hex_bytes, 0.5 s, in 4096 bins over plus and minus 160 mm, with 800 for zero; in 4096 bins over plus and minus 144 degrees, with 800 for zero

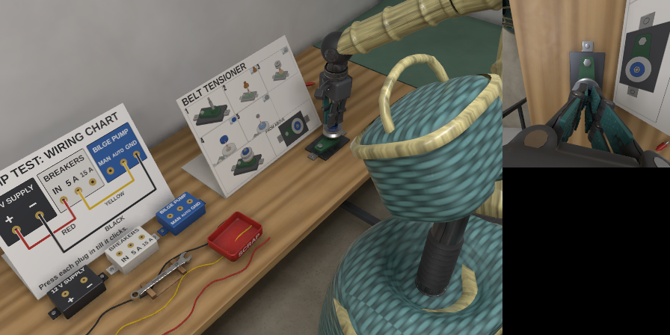R 185 932 1184, 0 100 0, -52 0 85, 8. Base. Camera 1874, -4 69 73, 100 6 0

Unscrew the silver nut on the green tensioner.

7FF8017FD8017FC5BBC91800800800
